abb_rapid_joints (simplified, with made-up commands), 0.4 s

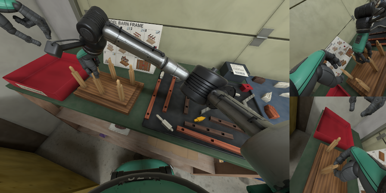R joints 79 0 -62 86 51 -81 26, 487 180 169, 1 0 -100, 66 75 1, 15, tips 11 36 124, 21 59 126, 4 73 125, -10 40 66, -21 39 60. L joints 74 67 -36 84 117 -80 -42, 534 319 300, 18 -30 -94, -48 81 -34, 27, tips 15 -26 125, 24 -68 125, 6 -68 126, -10 -40 66, -21 -39 60. Torso joints 237. Base. Camera 138 -7 442, 62 -6 -78, -8 -100 1
T_ROB_R: MoveAbsJ [79.5,0.4,-62.4,86.4,51.2,-81.2,25.7], v10, fine, tool0;
T_ROB_R: g_MoveTo 15.5;
T_ROB_R: Set_thumb [11.1,35.6,123.9];
T_ROB_R: Set_index [21.4,58.9,126.0];
T_ROB_R: Set_middle [4.0,73.1,125.4];
T_ROB_R: Set_ring [-9.9,40.3,66.3];
T_ROB_R: Set_little [-21.5,39.0,60.0];
T_ROB_L: MoveAbsJ [74.5,67.2,-36.0,84.1,117.4,-79.6,-42.5], v10, fine, tool0;
T_ROB_L: g_MoveTo 26.6;
T_ROB_L: Set_thumb [15.2,-26.1,124.7];
T_ROB_L: Set_index [23.6,-67.6,125.1];
T_ROB_L: Set_middle [6.1,-67.7,125.6];
T_ROB_L: Set_ring [-9.8,-40.2,65.9];
T_ROB_L: Set_little [-20.9,-39.0,59.7];
Set_torso [237.1];
Set_base [0.0,0.0,0.0];

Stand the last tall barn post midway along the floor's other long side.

T_ROB_R: MoveAbsJ [80.0,0.4,-61.8,86.1,51.7,-81.7,25.3], v20, fine, tool0;
T_ROB_R: g_MoveTo 33.8;
T_ROB_R: Set_thumb [14.1,24.9,123.9];
T_ROB_R: Set_index [22.9,69.9,125.1];
T_ROB_R: Set_middle [6.2,77.3,125.5];
T_ROB_R: Set_ring [-9.9,40.1,66.8];
T_ROB_R: Set_little [-21.1,39.0,60.3];
T_ROB_L: g_MoveTo 26.9;
T_ROB_L: Set_thumb [15.5,-26.1,124.7];
T_ROB_L: Set_index [23.9,-68.4,125.7];
T_ROB_L: Set_middle [6.3,-68.4,125.4];
T_ROB_L: Set_little [-20.6,-39.1,59.8];
Set_base [0.1,0.1,0.0];
